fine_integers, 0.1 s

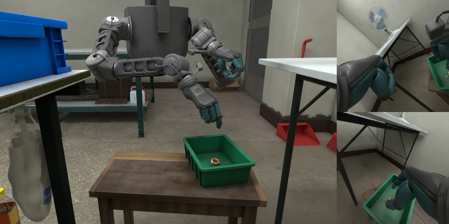R 685 -20 561, -2 33 -94, 99 10 1, 24, tips 15 19 124, 15 74 125, 6 43 74, -10 40 66. L 588 122 675, 29 25 -92, -91 -24 -35, 0, tips 17 -40 104, 19 -51 106, 7 -44 68, -10 -41 61. Base. Camera 1310 -381 814, -91 30 -29, 32 95 -2
68456,-2005,56089,-19269,-21349,-3459,2411,1521,1947,12427,1519,7400,12532,645,4316,7388,-991,4001,6580,58772,12154,67493,-22080,16503,-1135,0,1713,-4045,10410,1938,-5089,10646,671,-4354,6785,-1014,-4082,6058,0,0,0

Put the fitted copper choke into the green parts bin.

64462,-1918,58590,-19214,-21332,-3408,2430,1506,1958,12427,1517,7405,12534,644,4328,7365,-989,4001,6590,58713,12121,67492,-22079,16498,-1132,0,1731,-3856,10636,1942,-5311,10869,663,-4320,7397,-1019,-4015,6636,0,7,-3
